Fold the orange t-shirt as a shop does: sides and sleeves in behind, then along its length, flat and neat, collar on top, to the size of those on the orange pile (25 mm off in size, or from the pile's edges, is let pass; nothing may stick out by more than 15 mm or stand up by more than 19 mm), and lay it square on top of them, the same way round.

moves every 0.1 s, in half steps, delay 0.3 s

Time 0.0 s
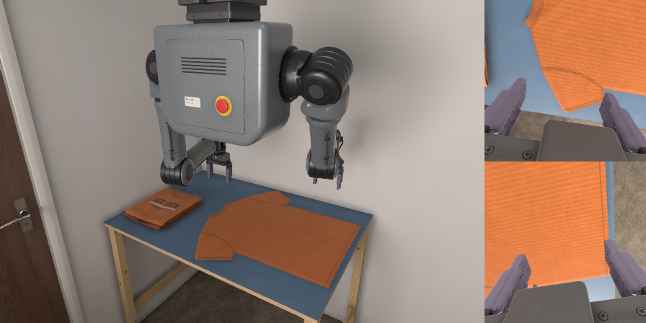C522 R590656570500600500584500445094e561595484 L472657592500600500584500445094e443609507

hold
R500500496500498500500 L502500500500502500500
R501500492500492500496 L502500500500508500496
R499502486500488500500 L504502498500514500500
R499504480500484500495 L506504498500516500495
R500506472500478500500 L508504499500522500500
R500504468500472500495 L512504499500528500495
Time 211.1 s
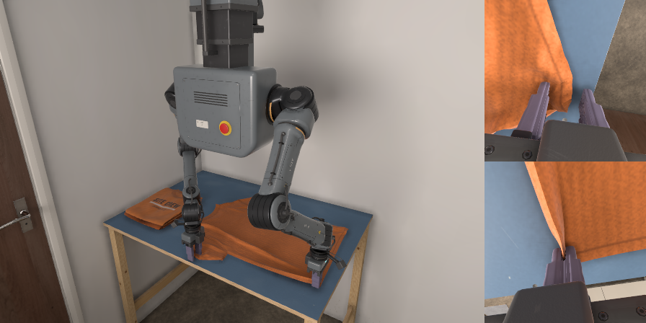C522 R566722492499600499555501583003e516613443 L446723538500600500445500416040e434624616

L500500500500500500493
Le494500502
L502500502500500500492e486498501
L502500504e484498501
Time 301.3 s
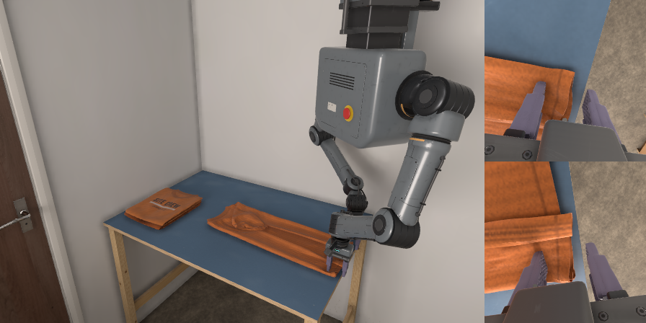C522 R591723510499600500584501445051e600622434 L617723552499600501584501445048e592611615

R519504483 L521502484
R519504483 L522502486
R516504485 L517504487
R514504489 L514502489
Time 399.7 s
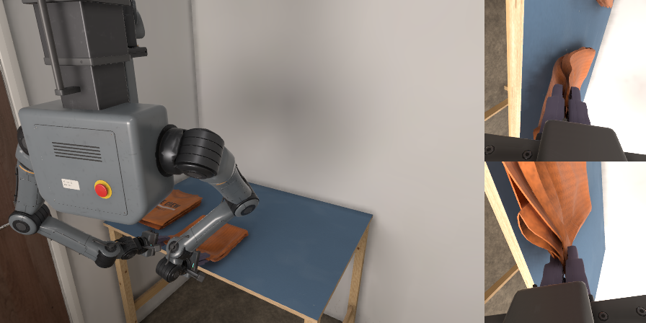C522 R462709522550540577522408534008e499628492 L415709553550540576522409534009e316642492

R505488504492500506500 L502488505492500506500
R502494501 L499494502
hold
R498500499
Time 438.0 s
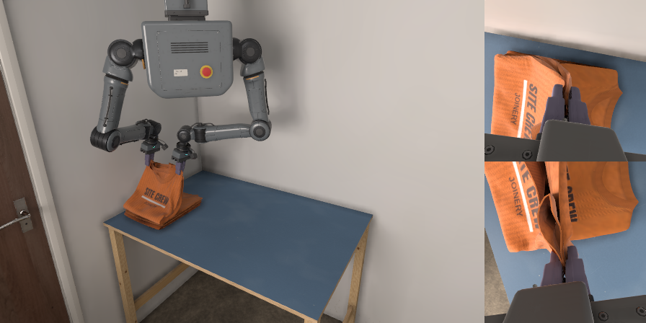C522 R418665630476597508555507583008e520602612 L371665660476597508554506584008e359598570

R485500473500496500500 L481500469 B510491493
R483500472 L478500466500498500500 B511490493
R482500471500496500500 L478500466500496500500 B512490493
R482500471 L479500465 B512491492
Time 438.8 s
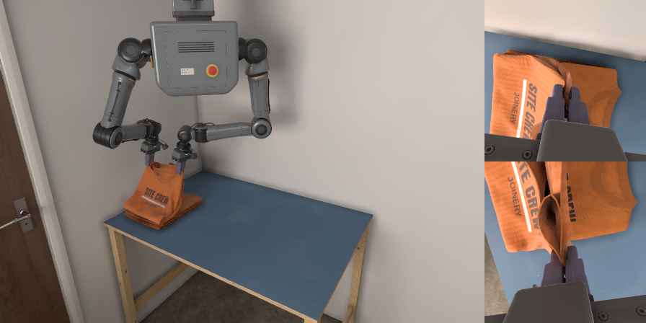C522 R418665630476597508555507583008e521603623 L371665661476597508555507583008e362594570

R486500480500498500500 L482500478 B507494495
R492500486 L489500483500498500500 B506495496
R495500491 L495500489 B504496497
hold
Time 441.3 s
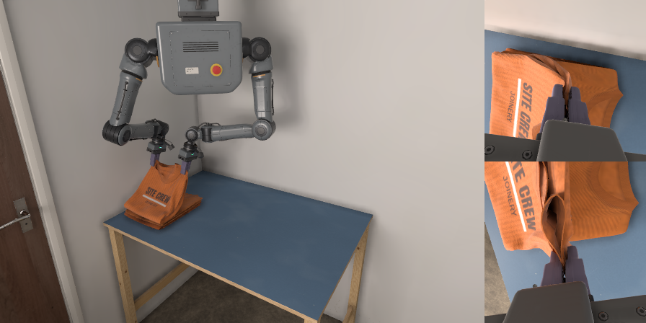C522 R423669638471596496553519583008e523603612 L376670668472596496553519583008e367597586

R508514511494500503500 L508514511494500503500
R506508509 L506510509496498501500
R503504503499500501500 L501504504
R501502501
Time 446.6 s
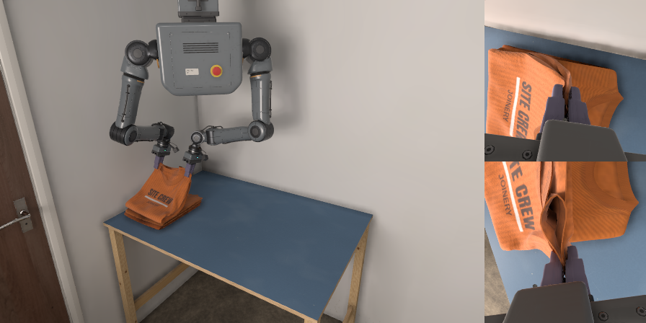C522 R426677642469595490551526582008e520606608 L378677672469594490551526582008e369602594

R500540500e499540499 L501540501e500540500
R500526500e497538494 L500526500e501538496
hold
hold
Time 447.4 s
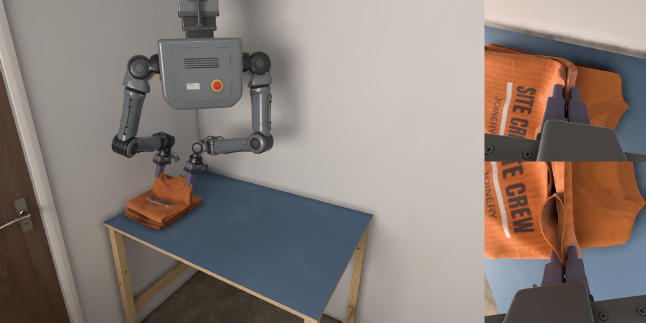C522 R426688643469594490551526582008e520617607 L378688672469594490551526582008e369614594

hold
R500502503497498500500 L503502503497502500500
R501504507494498503500 L504506507494502503500
R505504511493500504500 L505508511493500504500
R508508514490500504500 L510508513490500504500
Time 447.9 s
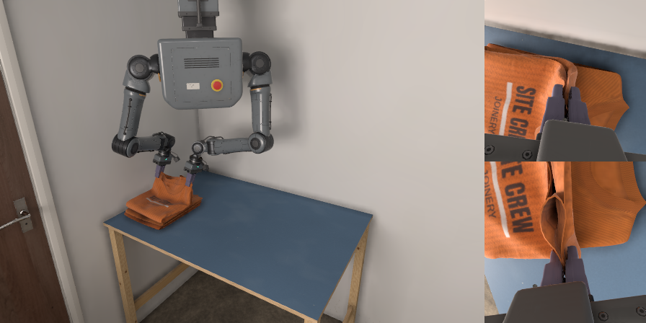C522 R426689643469594489551526582008e519617607 L378689672469594489551526582008e369614595

R511512514489500505500 L511510514489500505500
R510514516487500507500 L510512516487498507500
R510516516487498507500 L510516516487498507500
R510516516487498507500 L510516516489500505500
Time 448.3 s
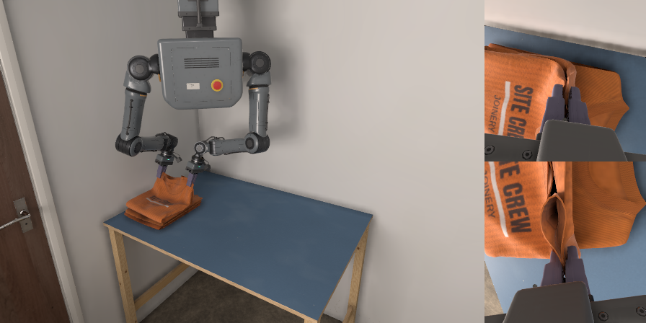C522 R428691646466592482550534580008e513617604 L380691675465592482550534579008e371615602

R508516514489500505500 L508516514489500505500
R508518514489500505500 L508518514487500507500
R508520514487498507500 L508520514487500507500
R507520513487498507500 L508520514487498507500
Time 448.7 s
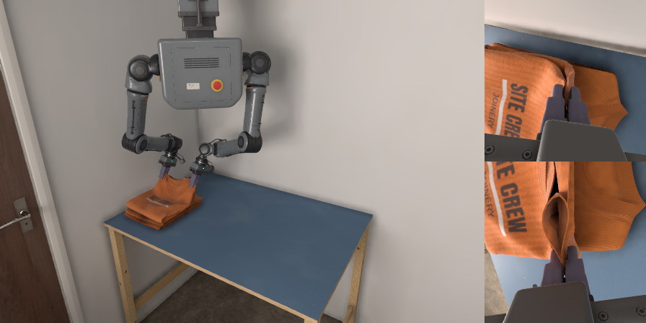C522 R430694649461588473547544576008e505616605 L382694678461588474548544576008e375616613

R505522511487500507500e488504542 L507522510487498507500
R508524511487500504500e499506554 L507524510489500505500
R508524511489498505500 L507524510490500504500
R506520509489498505500 L504520510490500504500
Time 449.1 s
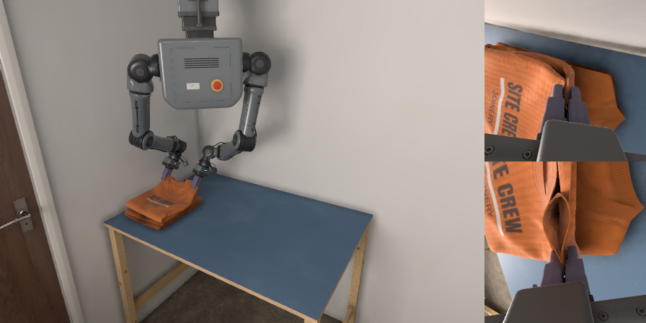C522 R431699652457583465544554572008e501617613 L384699681457583464544554572008e380615624

R503516506493500504500 L503516506491500506500
R501510504494500503500 L504510504
R503506500 L501506501499500501500
hold
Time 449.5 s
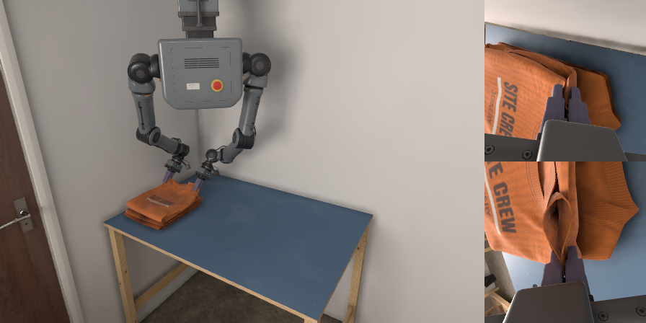C522 R432703654454578458541561568008e500617622 L385704683454578458542561567008e386612634

hold
hold
hold
hold
hold
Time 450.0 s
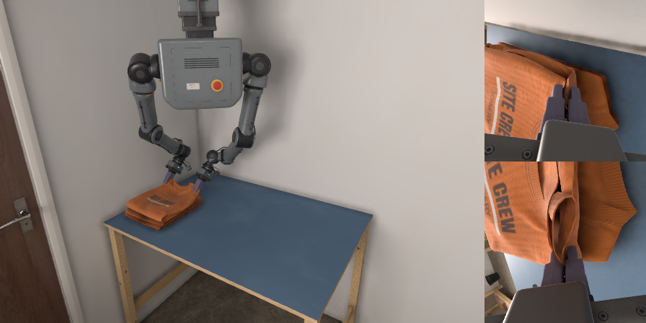C522 R432704654454577457541562567008e500617624 L385704683453578458542561567008e387612635

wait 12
R501506501501502501500 L501502501499498501500
R503510506 L501506501
R506514506499500501500 L503512506497500500500
R503516506497500503500 L503516506497500500500
R501518504 L504516504499500501500
R503518503499500501500 L501518501499500501500
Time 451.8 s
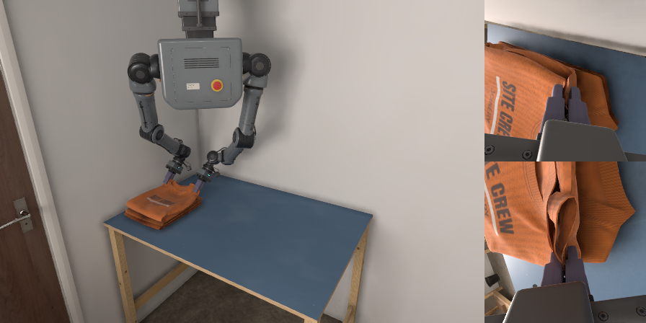C522 R433706654453577458541562567008e500617625 L385705684453577457541562567008e389611638

R500516500497500500500 L501518501499500501500
R500514503499500501507 L500514503499500501507
L501508501
R501504499
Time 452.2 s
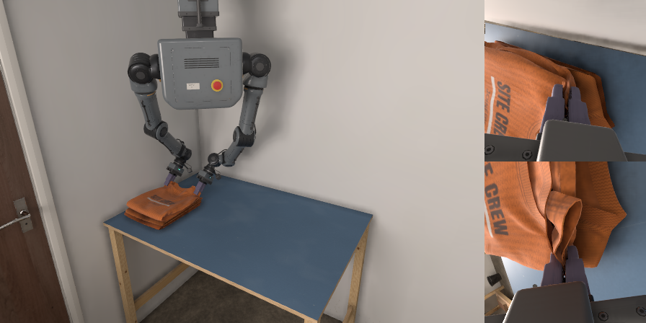C522 R434710655452576456540564566008e500617629 L386709684453576455540564566008e394607644

hold
L499502499
hold
hold
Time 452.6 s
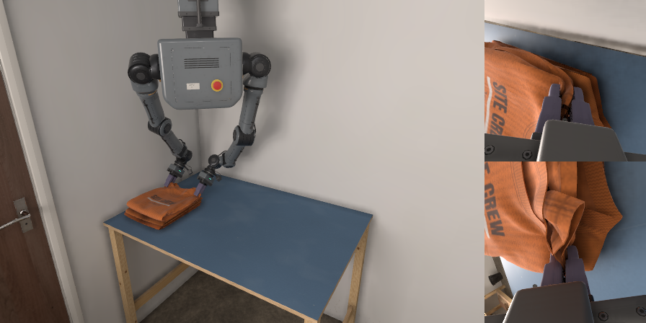C522 R433711655451575456540564566014e500617630 L386711685452575455540564565016e396606647

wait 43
R501500499499500499507 L500500500500500500506
R500500497 L499498499
R497498497500500500515 L499498496500500500514
R497496494 L497496494
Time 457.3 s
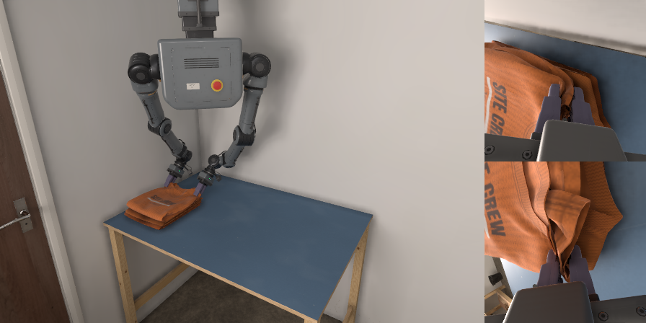C522 R433711655452575455540564565015e500617630 L386711685452575455540564565016e396606647

R496496493 L497494494
R499498496 L496496493
R497496494
R499496499501500499500 L501498501501500499500
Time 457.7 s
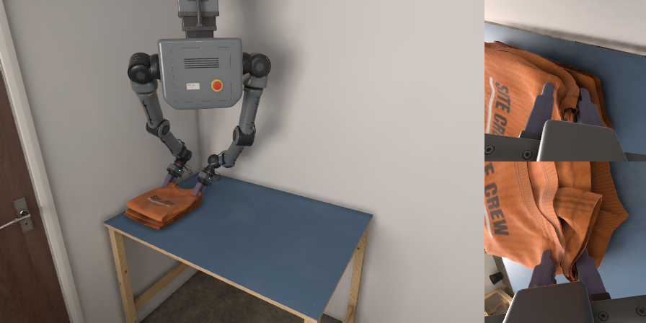C522 R433710655452575455540564565030e500617629 L385710684452575455540564565030e393608644

R503498509504500499500 L506498506503500497500
R508498514507500496500 L508496511506500497500
R511496517509500494503 L510494516509500494503
R514494520510500493500 L512494519510500493500
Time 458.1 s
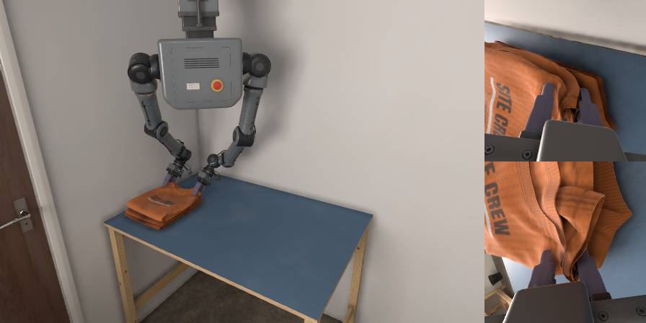C522 R433709655452576456541563566030e500617628 L385709684453576456541563566030e392609642

R515492521513500493500 L514492523513500493500
R517490523513500493500 L517490523514500492500
R515488519513500493500 L515488519513500493500
R514486517514500492500 L512488519513500493500
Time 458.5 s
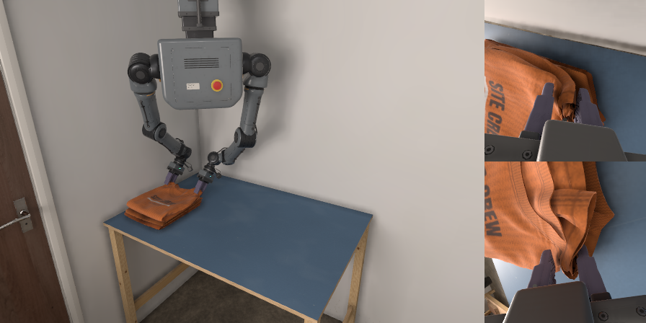C522 R436708659456582463544555571033e503617625 L388708688457582462544556571032e390610638

R514484517513500490500 L512486516513500490500
R511484514511500492500 L511484514513500490500
R508482511513500493503 L508482511513500493503
R508480509514500492500 L510480510513498493500
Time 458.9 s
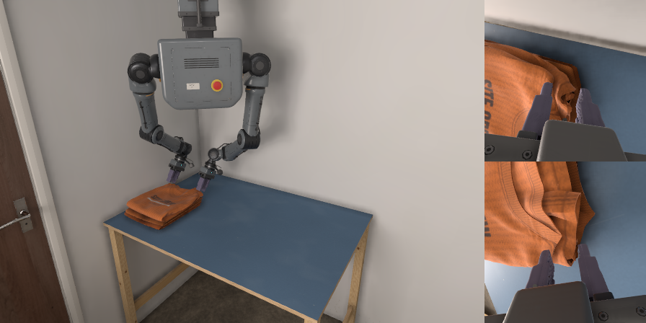C522 R439705663462588471547545576033e507618620 L391705692462588471547545576033e387612633

R507480507514502492504 L510480507513500490505
R506478506513500493500 L504478504513500490500
R506476503511500492500 L503476503513500493500
R504476501513500490500 L503476500513500493500
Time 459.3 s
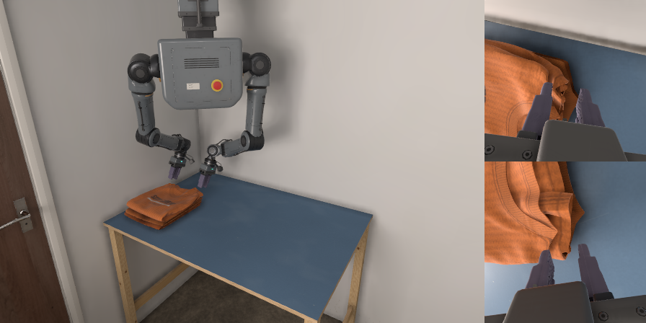C522 R441701665467593481550534580037e512618616 L393700695468593480549534580038e384614627

R501476499514500492500 L501476499513500493500
R500474494513500493500 L500474494513500493500
R499472493513500493503 L499474493511500492503
R496476493510500493500 L497476491511500492500
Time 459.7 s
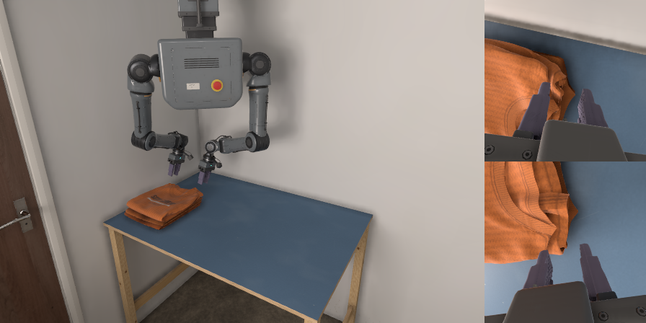C522 R442695666473596491551522583037e518618614 L394695695473596489551523583038e381616618

R496480493509500494500 L499480493510500493500
R499486493507500496500 L497486494507500496500
R500490494 L496490496504500499500
R497494497501500499500
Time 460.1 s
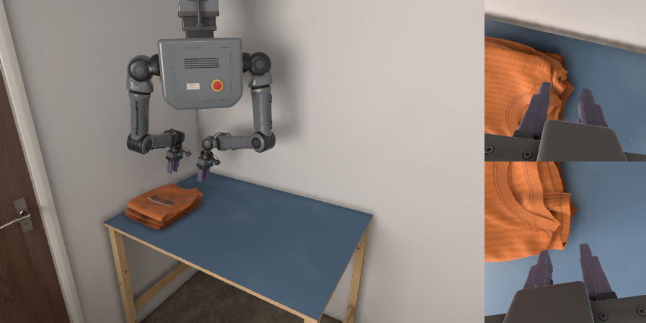C522 R441690664478598499552513584037e524618615 L394689693479598498552513584040e379617609

hold
hold
hold
L501500499
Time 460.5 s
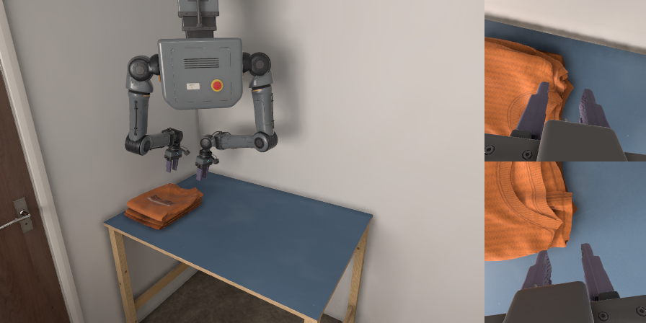C522 R441688663480598500552510585040e525618616 L393688693480598500552511585041e378617607

hold
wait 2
R500506500 L500506500
R500518500e503518500 L500518500e500518500
R501534501e503536497 L500534500e500536500
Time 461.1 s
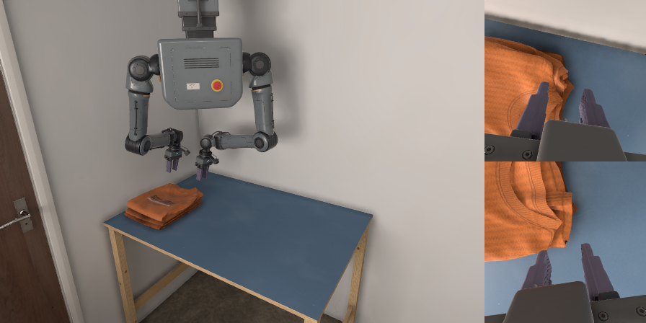C522 R441688663480598500552511585040e525618616 L393688692480598500552511585041e378617607

R501544499e501544499 L500544500e500544500
R499546499e501542501 L500546500e499542501
R499544501e501540501 L501542501e500540500
R500532503e501538496 L499532501e501540499
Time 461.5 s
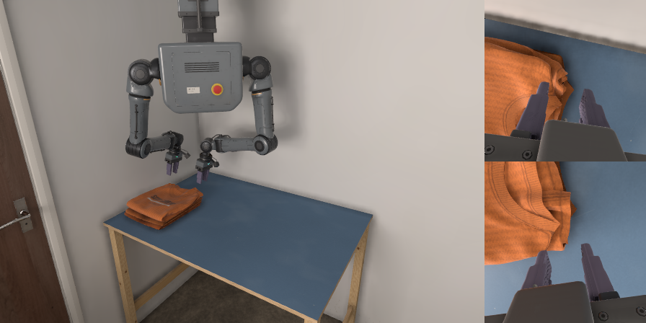C522 R441695663480598500552511585040e525624616 L393695692480598500552511585041e378623608

R500514500e500524494 L500516500e500524497
hold
hold
hold
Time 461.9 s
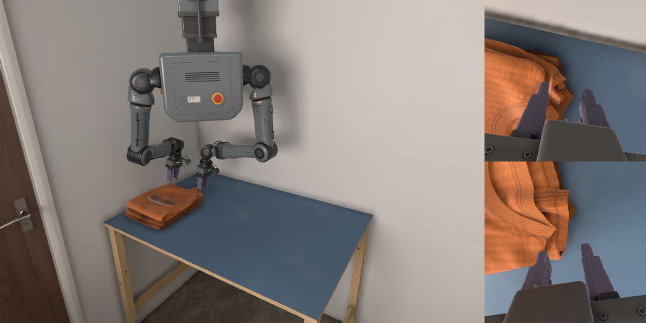C522 R441702663480598500552510585040e525632616 L393702692480598500552511585041e378631608

hold
hold
Re508500517
Re515500538
Re518498550
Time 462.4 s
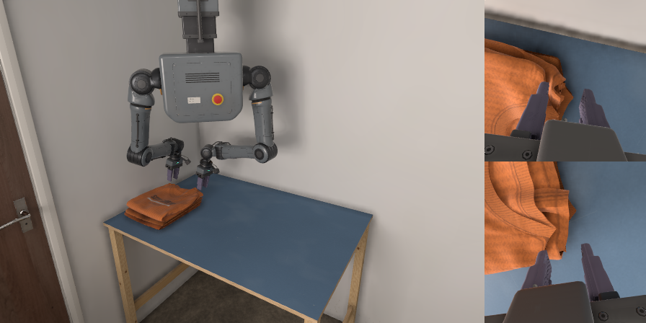C522 R441702663480598500552511585040e525632616 L393702692480598500552511585041e378631608

Re516496554
R500500500500500500500e515494555
R499500501e515492558
Re513490562
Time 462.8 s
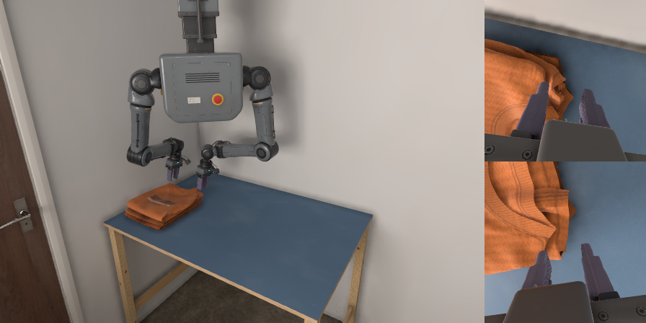C522 R441702663480598501552510585040e529631626 L393702693480598500552511585041e378631608

Re510486565
Re513478588 L500500497
R503500506500500500500e510476579
Re503476569
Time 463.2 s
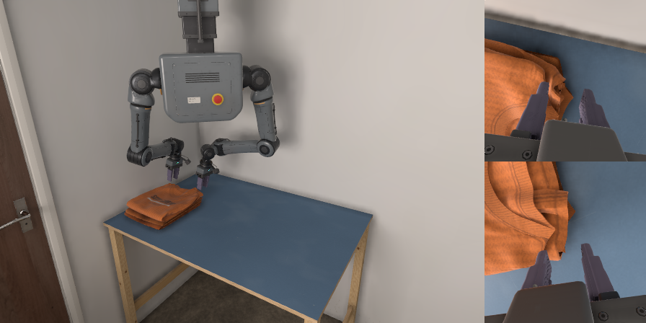C522 R441702663479598501553510584040e531629639 L393702693480598500552511585041e378631608

Re499472571
Re496468571
Re492466569
R500500500499500501497e489464563 L500500500500500500497
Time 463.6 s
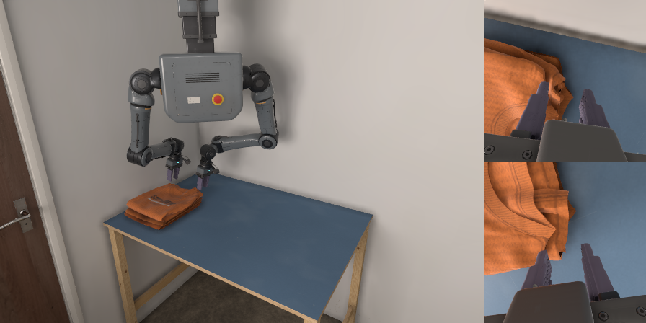C522 R441702663480598501552510585040e532623656 L393702692480598500552511585041e378631607

R500498500497500503497e494474542 L500500500499500501500
R501498501494500503500 L500500503494502503500
R500500500490500504500 L501498501491504506500
R499498501486500505500 L501498501489506508500
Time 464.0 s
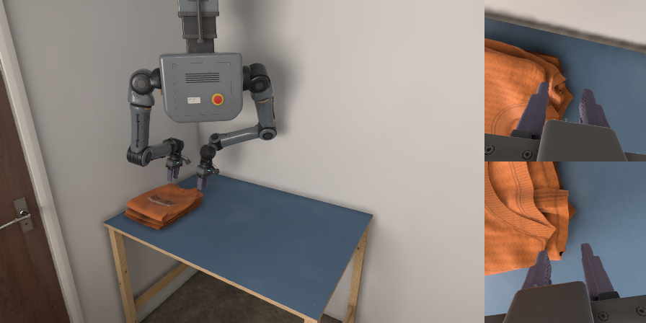C522 R441702663479598501553511584040e531616668 L393702692480598500552511585041e378631608

R499498499483502508500 L497498500486506511500
R497498497481502510500 L497496500481508512500
R497498494479502510500 L499498499480508514500
R496498496477502511500 L496498499480508514500
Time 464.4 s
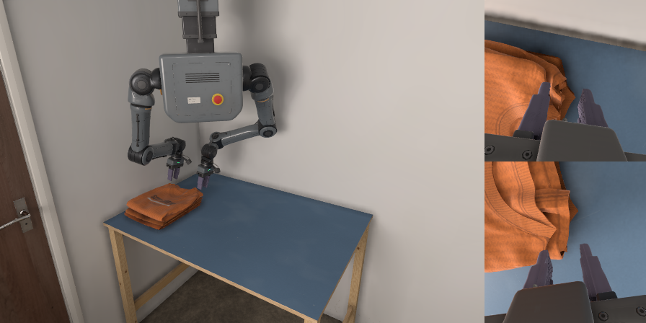C522 R441702663475597492552520583037e532616669 L393702693474596493554520582038e379630613

R494500494479502510500 L496498499480508514500
R493500493480502511500 L499500496481508512500
R493500493479502512500 L497500494481508512500
R494500494479502510500 L494502494480508514500
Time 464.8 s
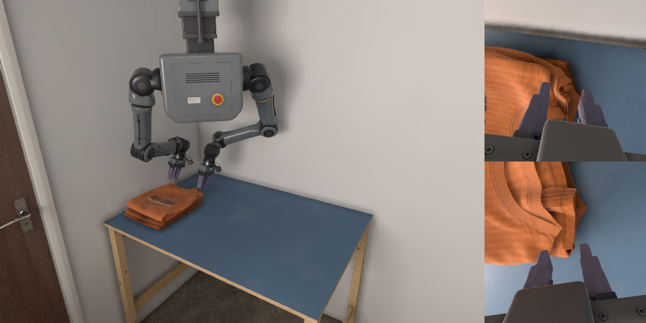C522 R440702662468592477551537577037e533616668 L392701692464591481556538574038e380629622

R492500491479500510500 L494502497480508514500
R492500491479502510500 L496500496481508512500
R493502490479502510500 L494502491481508512500
R495504489479502510500 L494504491480508514500
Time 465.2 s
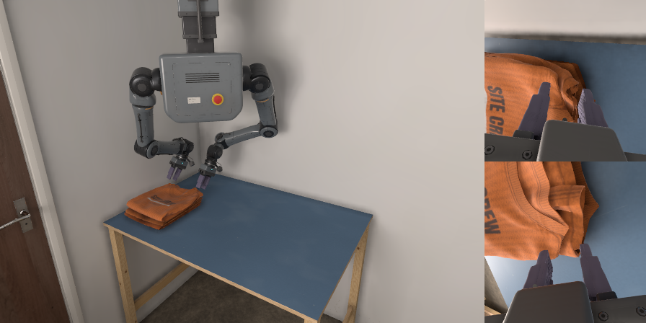C522 R439701660460584463549553569037e532616668 L392701691453583471556554564038e383627630

R493504490479502512500 L496504493480510514500
R492504491479502512500e480498508 L494504494481510512500
R493504490480502508500e479496512 L496504493483506511500
R493502493484500507500 L494502494486506511500
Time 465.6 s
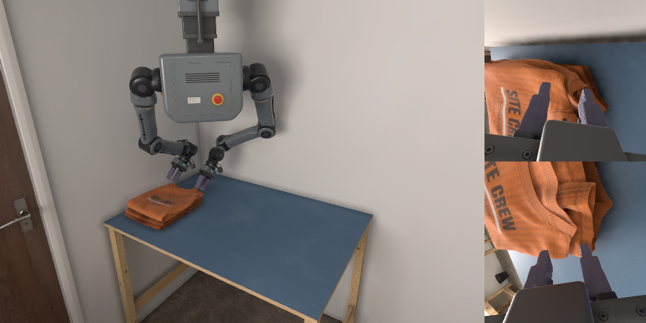C522 R437702658454574451545568558037e529617667 L390702690443573462553568551038e387625637

R497502494489500505500 L496502496490506507500
R499502496493502504500 L497502494493502504500
R497502497494502503500 L499500499496502504500
hold
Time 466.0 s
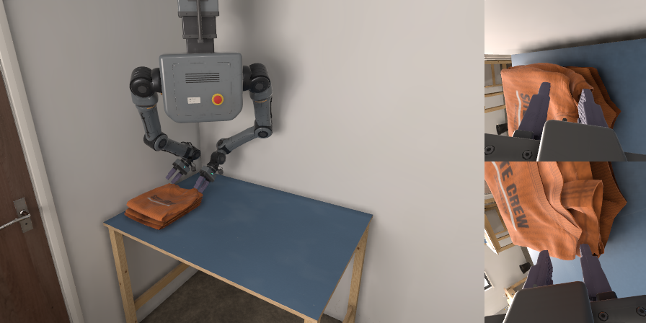C522 R436703656448563442541578548037e525617669 L389703688435563458549578539038e391622642

L500500500500500500500
hold
hold
L501500499
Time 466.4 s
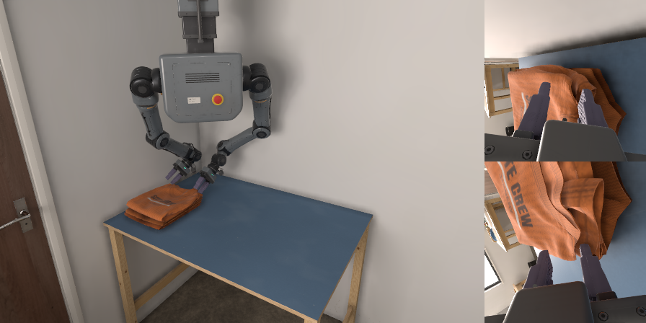C522 R435703656447560440540580545037e524617669 L389703688433560457548580536038e392622644

L503500497
R499502499 L504500496
R499504499500498500500 L506502494
R497506497 L504502496
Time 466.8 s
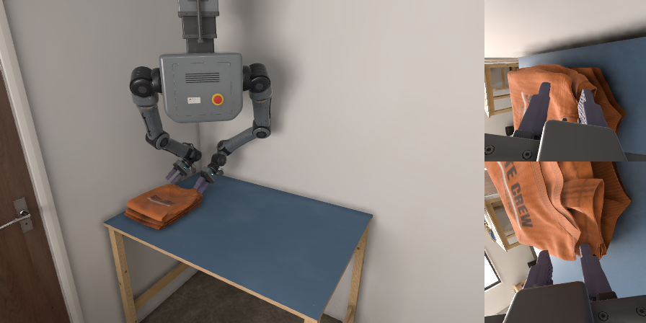C522 R435703656447560440540580545037e524617669 L389703688433560456548580536038e392622643

R499506499 L504504496
R500506497 L503506497
R500506497 L501506496
R499508499 L500508497
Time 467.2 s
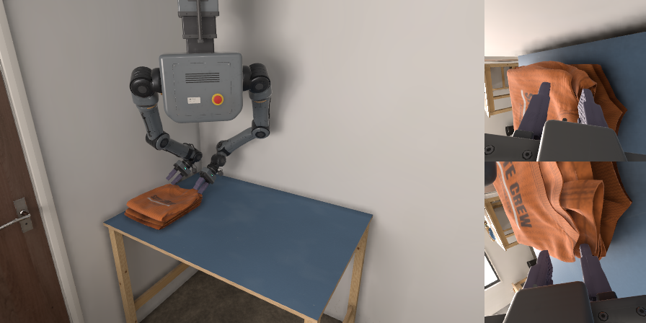C522 R435704656447560440539580545037e523617669 L390703687433560457548580536038e392622643

R499510499 L499510499
R499510499501500499500 L500512500
R499510499 L500514500
R499510499 L500512500
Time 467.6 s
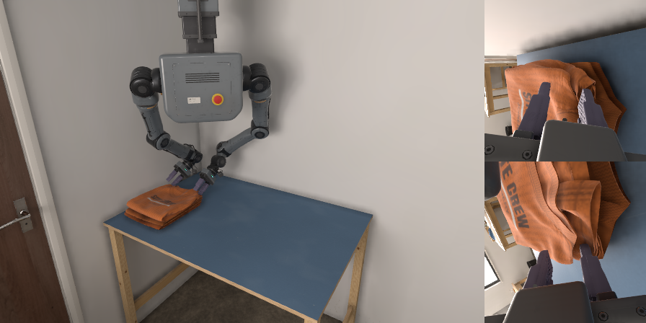C522 R435706655447560440539580545037e521618668 L390705686433560456548580536038e393622643

R499508499 L500510500499500499500
R500506497500500500503
R500506497500500500503
L500506497501500499500
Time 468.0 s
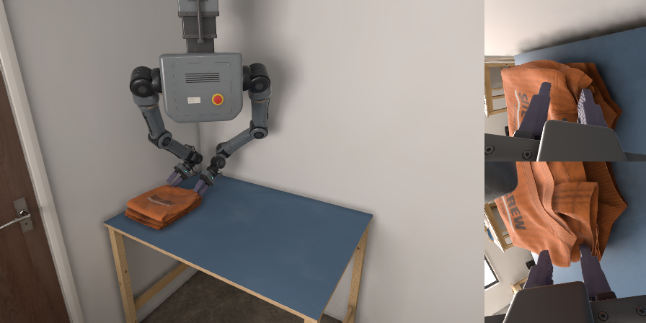C522 R435707655448561440540580546036e520618668 L390707686433560456548580536036e395621645

hold
hold
hold
hold
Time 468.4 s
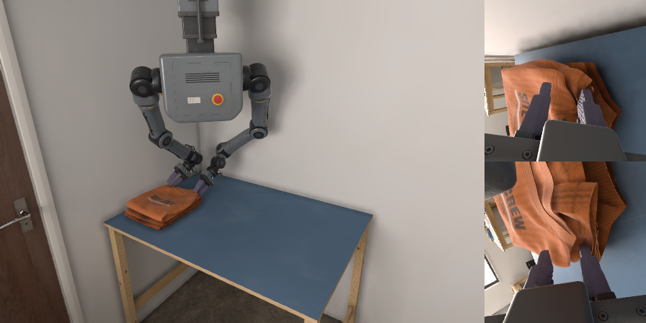C522 R435707655448560440539580546037e520618668 L390707686433560456548580536036e395621645

R500504497500500500495 L499504499501500499496
R500502497 L497500497
R499494499501500499500 L497496497
R499490499504500496500 L497492497504498496500
R497488497511500492500 L499490496510496490500
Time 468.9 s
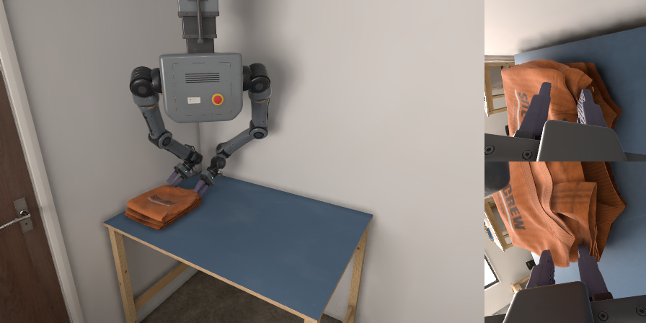C522 R435707655448560440539580546032e520618668 L390707686433560456548580536037e395621644

R496486496517498486500 L496488496516492485500
R496486496519498485500 L494488494519490482500
R496488499520500483500 L493488496519490482500
R497492494520500483500 L496490496519492482500
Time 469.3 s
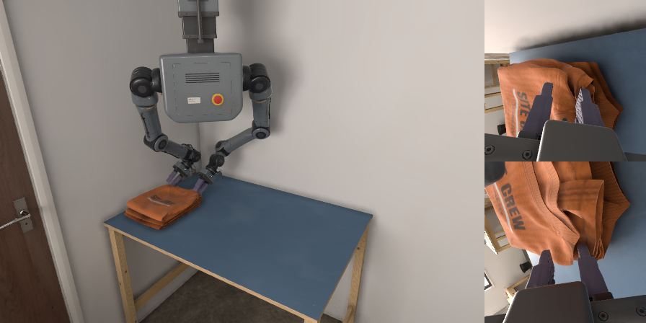C522 R434705654452568445544573552032e524618668 L390705685440568459553573544032e388625637

R496492493520498483500 L496492493520492483500
R494494494520498483500 L493494493520490483500
R494496494519500485500 L494496494517492483500
R497498494511500492500 L497498497510496490500
